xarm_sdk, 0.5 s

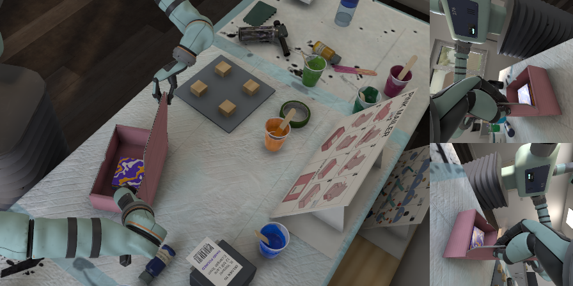R 526 -204 175, 13 52 -84, -81 54 21, 0, tips 11 34 104, 17 42 104, 3 49 105. L 526 95 175, 13 -53 -84, 81 54 -21, 0, tips 12 -32 103, 18 -40 103, 7 -45 105. Base. Camera 740 -642 1089, -6 57 -82, 98 17 5
right.set_servo_cartesian([526.1, -204.0, 174.9, 165.7, 29.6, -130.8])
right.set_gripper_position(0)
right.move_thumb(10.7, 34.1, 103.5)
right.move_index(16.9, 41.7, 103.7)
right.move_middle(3.2, 48.9, 105.4)
left.set_servo_cartesian([525.8, 94.8, 175.3, -165.8, 29.8, 131.0])
left.set_gripper_position(0)
left.move_thumb(11.8, -32.0, 103.4)
left.move_index(17.6, -39.7, 103.0)
left.move_middle(7.1, -45.0, 104.7)
base.move(0.0, 0.0, 0.0)

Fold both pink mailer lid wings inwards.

right.set_servo_cartesian([513.4, -201.8, 175.5, 165.2, 30.1, -135.5])
right.move_thumb(17.1, 63.7, 86.8)
right.move_index(16.1, 24.4, 93.8)
right.move_middle(4.0, 36.3, 98.8)
left.set_servo_cartesian([512.3, 92.4, 175.4, -165.2, 30.2, 135.8])
left.move_thumb(17.9, -61.5, 86.9)
left.move_index(15.8, -23.9, 93.2)
left.move_middle(4.2, -32.7, 97.5)
base.move(0.0, -0.2, 0.0)
